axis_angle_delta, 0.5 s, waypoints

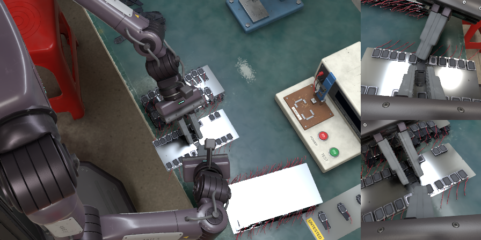R 436 -127 20, 29 68 -68, 92 -38 0, 0. L 436 -84 20, 4 -76 -65, -100 -5 -1, 17. Camera 124 -583 1437, 20 36 -91, 89 -46 1

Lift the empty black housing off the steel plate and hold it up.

right position: -0.1 0.0 -0.1; rotation: -0.68 0.73 0.05 0.3; gripper: 0.0
left position: 0.0 0.2 0.2; rotation: 0.06 1.00 0.00 0.4; gripper: 1.4
